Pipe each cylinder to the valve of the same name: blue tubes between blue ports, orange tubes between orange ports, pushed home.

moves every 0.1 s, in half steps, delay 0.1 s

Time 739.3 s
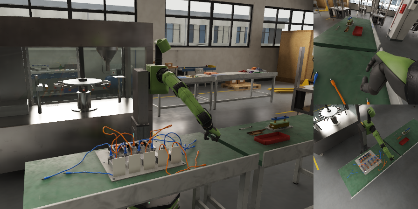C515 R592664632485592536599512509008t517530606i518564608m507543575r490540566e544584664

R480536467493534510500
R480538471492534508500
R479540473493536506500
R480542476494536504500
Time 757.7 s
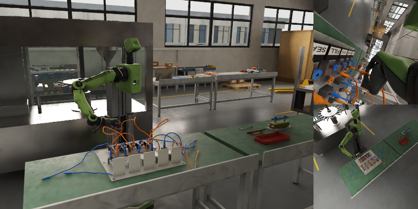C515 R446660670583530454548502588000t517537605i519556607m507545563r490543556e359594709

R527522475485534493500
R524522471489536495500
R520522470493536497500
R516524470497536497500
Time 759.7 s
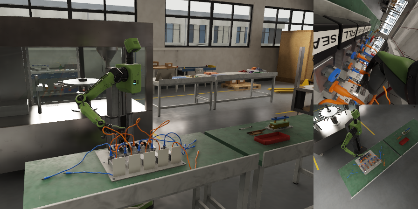C515 R453671656550523416585504552000t518537605i519556607m507545563r490543556e361620725

R501510498503506497500
R500510500503508497500
R502510501503506497500
R502512501503506499500
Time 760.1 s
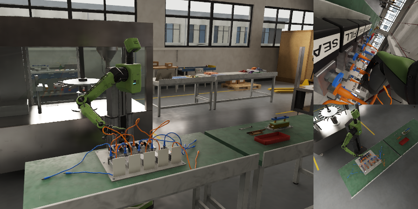C515 R452672656546524415588501548000t518537605i519556607m507545563r490543556e362623727

R500512500500506500500
R500510500500504500500
R500510500500506500500
R500510500500506500500
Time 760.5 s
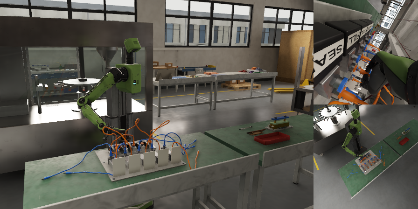C515 R452675656543524413590500544000t518537605i519556607m507545563r490543556e364626730

R500512500500506500500
R500514500
R498514499500504500500
hold
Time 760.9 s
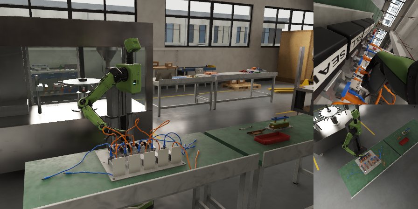C515 R452677656540524412591500541000t518537605i519556607m507545563r490543556e365628731

hold
hold
R498508499
R495510498500502500500
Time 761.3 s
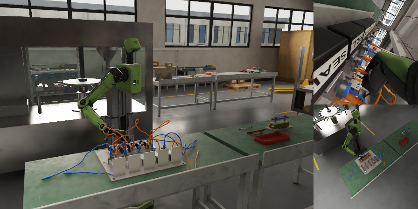C515 R452677656540524411591500541000t517537605i519556607m507545563r490543556e365629732

R492514499
R492518499
R490522498502504501500
R489522495
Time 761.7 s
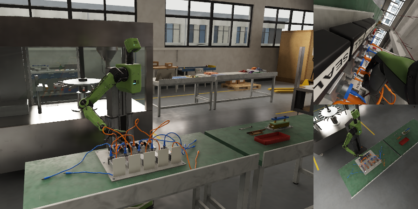C515 R452678656540523411591500541000t516537605i519557607m507545563r490543556e366630732

R491518496t505525481i506474479
R493514497499502502500
hold
hold
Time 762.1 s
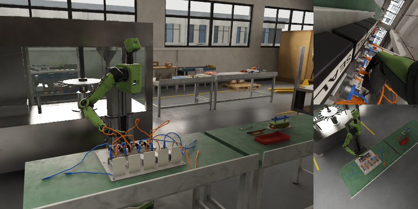C515 R452679656539523411592500540000t517537605i519557607m507545563r490543556e366631733

hold
R494508499500500500500
R494504499501498498500
R496502498501498498500
R498500499
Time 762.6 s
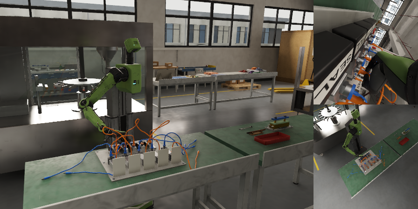C515 R452679656540524411591498541000t517537605i519557607m507545563r490543556e366630733

R500500500
R500500500
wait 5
Rt502514492i503485491
Rt499500500i500499500
R498500499t500499500i500501500
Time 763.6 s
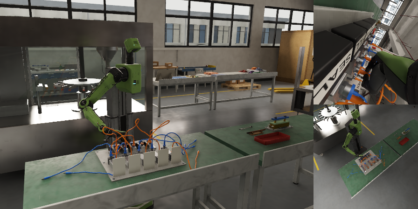C515 R452679656540524411591498541000t517536605i518557608m507545563r490543556e366630733

R498500499t500498500i500502500
Rt500497500i500503499
Rt500493500i499506499m500499503r500499502
Rt500494501i499507500m500499507r500498506
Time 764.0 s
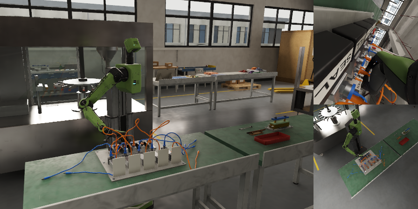C515 R452679656540524411591498541004t517533605i518560608m507545563r490543556e366630733

Ri499504500m500498507r500497507
Rm500499507r500498506
Rr500500504
R497494507500496500500m500501503r500500503
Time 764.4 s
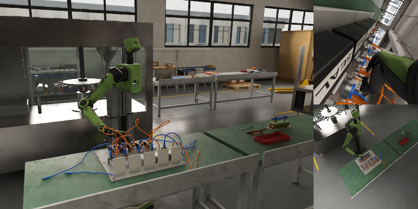C515 R452679656540524411591498541011t517528606i517566608m507543572r490540564e366630733

R491486520503488503500
R486478527503478503500r500500501
R484468526498470504500
R487462525496464505500
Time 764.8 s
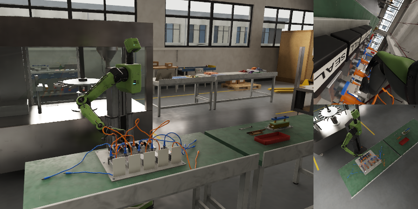C515 R450675660550525417586500552011t517528606i517566608m507544574r490540566e362624730

R490460522494464504500m499500501
R494458517493464501500
R494454513493464497500
R493454510494466495500
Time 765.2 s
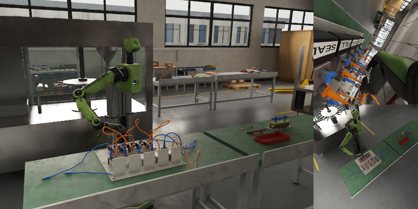C515 R449666665571523433568504573011t517528606i517566608m506544574r490540566e357609720

R494456508496468494500
R497462507496474494500
R498470504498482495500
R499482502497490497500
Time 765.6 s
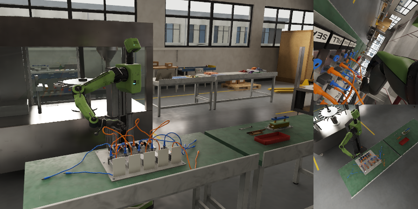C515 R448657667585518450550504587011t517528606i517566608m506544574r490540566e359599711

R499492502
hold
hold
R504492506508496501500t500502499i500498499
R510484513515490505500t501507497i501494497m500500498r500500498
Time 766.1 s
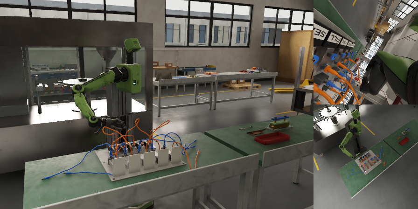C515 R448656668586517452548505587011t517528606i517566608m506544574r490540566e359598711

R513478519522486510500t500503499i500497499m500500499r500501500
R514476524526484511500t501508498i501493498m500500498r500500498
R516472527529484513500t500497502i500502502m500500501r500500501
R516472527529484513500m500500502
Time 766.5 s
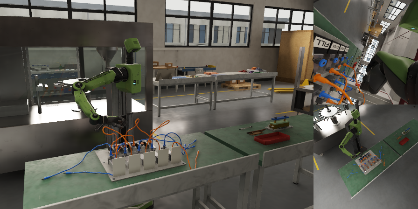C515 R451651673589530466539491592002t518535604i518560606m506543572r490540564e362589704

R514472528529486513500i499504502
R513472530528486515500r500500501
R515472531528486517500
R514472533528486517500
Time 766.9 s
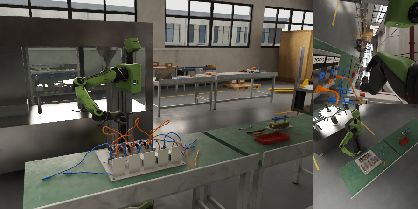C515 R454646679588544481531476592008t518530606i518564608m506543574r490540566e365583700

R514472533527488519500
R513470534526488520500
R511470534526488520500
R511470534525490522500
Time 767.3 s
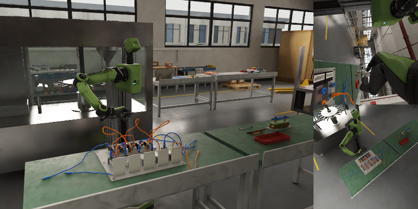C515 R457640688580560503527460588009t518530606i518564608m506543574r490540566e370573695

R511470534524490524500
R511470535524490526500
R512468536521490527500
R510468537521492527500
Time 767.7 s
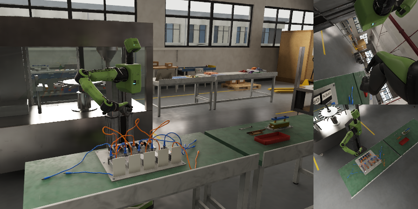C515 R459634696566572521529449581009t518530606i518564608m506543574r490540566e376565692

R510468537520492529500
R508468536517494530500
R507470534515494526500
R504474530512496523500
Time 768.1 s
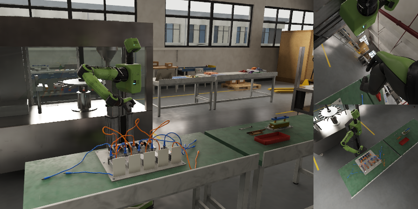C515 R461627704548581535537446576009t518530606i518564608m506543574r490540566e381556690

R503480523508498517500
R502486514505498513500
R499494506
hold
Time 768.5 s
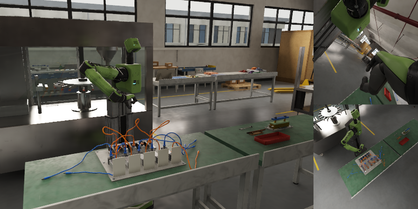C515 R461624709537584540542447573009t518530606i518564608m506543574r490540566e384552690

hold
hold
B503500505
B508500515
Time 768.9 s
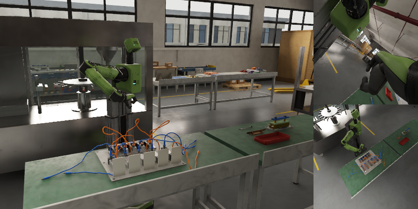C515 R461624709537584540542446573009t518530606i518564608m506543574r490540566e385552689

B514500527
R507502499 B519501537
B524501547
B528501554
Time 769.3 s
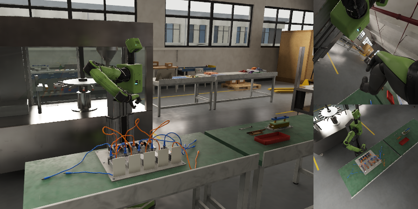C515 R471624707534584543536446576009t518530606i518564608m506543574r490540566e396552682

R502498501 B532502561
B535502569
B538503573
B541503577
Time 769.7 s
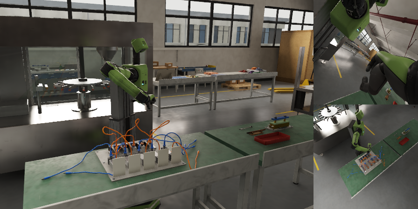C515 R500624706526584548522446581009t518530606i518564608m506543574r490540566e430552668

B542503578
B542503578
B541503578
B540503576
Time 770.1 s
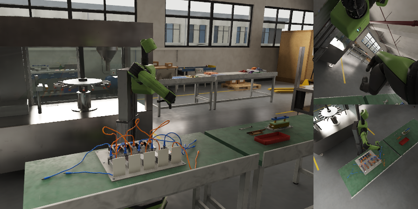C515 R537624713514584553502446584009t518530606i518564608m506543574r490540566e477552659

B538503572
B535503566
B532503559
B528502551
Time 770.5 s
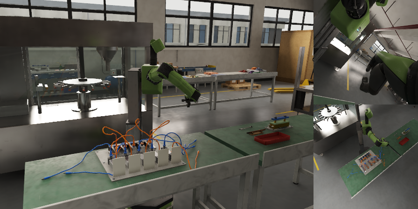C515 R568624727501584555483446583009t518530606i518564608m506543574r490540566e522552662

B523502541
B519502533
B514501524
B508501514
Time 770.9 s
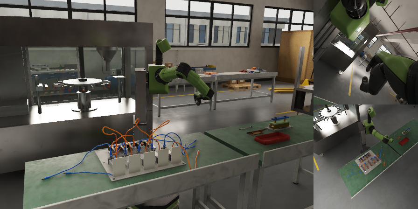C515 R586624739494584554472446579009t518530606i518564608m506543574r490540566e550552668

R496500498
hold
hold
hold
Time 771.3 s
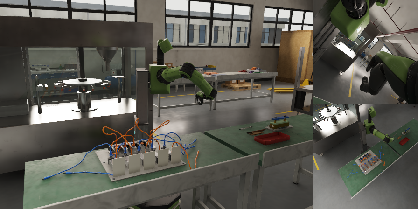C515 R589624741493584554470446579009t518530606i518564608m506543574r490540566e555552670

hold
hold
hold
hold
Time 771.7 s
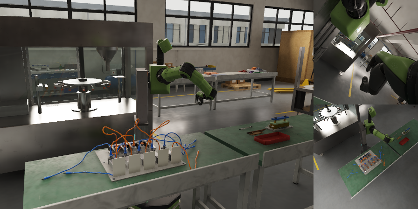C515 R589624741492584554470446579009t518530606i518564608m506543574r490540566e555552670

R500508489499504508500 B500500500
R503516477499508517500
R506524463498512523500
R504530451496514529500
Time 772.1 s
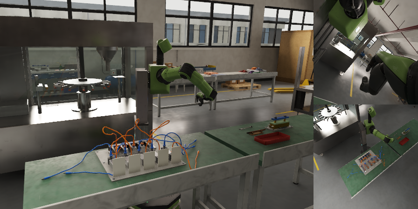C515 R589625739489583554476445580009t518530606i518564608m506543574r490540566e555554669

R501532448495516531500
R501534448495518531500
R502534446493520530500
R501532444493520530500
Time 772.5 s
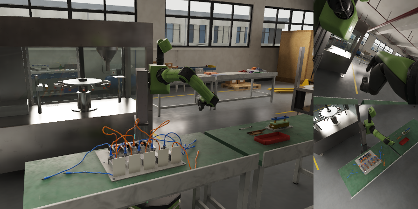C515 R589633726476581554502445583009t518530606i518564608m506543574r490540566e553561667

R499534443491522529500
R499534443490522526500
R499534443490522526500
R499532443489524526500
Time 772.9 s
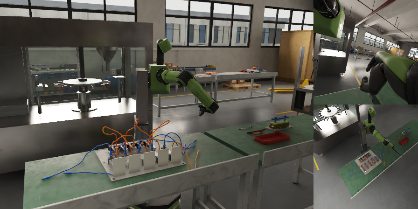C515 R589640715469578555524451584009t518530606i518564608m506543574r490540566e551566666

R497534442489524524500
R497534442488526521500
R499534443488528521500
R498534445487528520500
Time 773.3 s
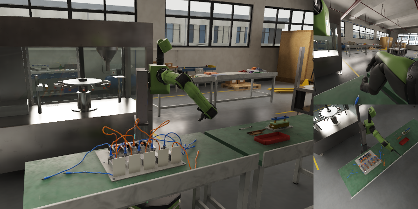C515 R588647702465575555548464580009t518530606i518564608m506543574r490540566e548570664

R498536446487528518500
R496538450488530517500
R495542452487530514500
R494544456488530512500
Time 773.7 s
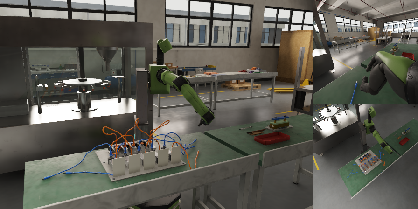C515 R587656689467575557571481567009t518530606i518564608m506543574r490540566e542575663

R493544457489532510500
R494546460489532510500
R492548464487532510500
R491548465487532510500
